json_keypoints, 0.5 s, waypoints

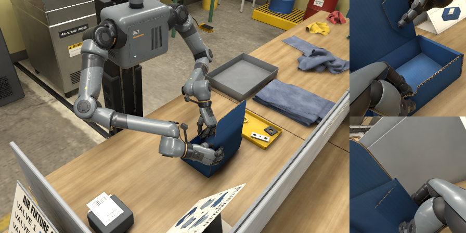R 645 -64 967, -2 93 -37, 100 2 0, 5, tips 16 31 123, 24 51 124, 6 54 124, -13 57 122. L 488 16 877, -8 -24 -97, -99 9 6, 0, tips 17 -40 123, 24 -54 124, 6 -52 125, -13 -49 120. Base. Camera 1058 -769 1804, -53 55 -65, 69 72 5
{"right": {"points": [646.8, -175.4, 1012.1, 632.4, -64.2, 967.4, 657.6, -63.8, 967.4], "thumb": [15.5, 30.9, 122.9], "index": [23.9, 51.4, 124.3], "middle": [5.6, 53.8, 124.4], "ring": [-13.4, 56.7, 121.6]}, "left": {"points": [497.5, 45.7, 992.6, 478.1, 17.2, 877.2, 497.9, 15.4, 876.1], "thumb": [17.2, -39.8, 123.3], "index": [24.2, -54.5, 124.2], "middle": [5.6, -52.3, 124.5], "ring": [-12.8, -49.2, 120.3]}, "base": [0.0, 0.0, 0.000]}

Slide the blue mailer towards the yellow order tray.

{"right": {"points": [646.4, -174.2, 1011.8, 629.5, -63.3, 967.3, 655.1, -62.4, 967.3], "thumb": [15.6, 30.2, 122.5], "index": [23.9, 52.4, 124.1], "middle": [5.6, 54.3, 124.5], "ring": [-13.4, 56.9, 121.7]}, "left": {"points": [497.2, 45.7, 992.6, 477.7, 17.5, 877.1, 497.6, 15.7, 876.0], "thumb": [20.8, -68.8, 109.1], "index": [23.1, -39.5, 117.2], "middle": [5.6, -45.7, 121.0], "ring": [-12.9, -44.9, 118.2]}, "base": [0.1, 0.0, 0.001]}
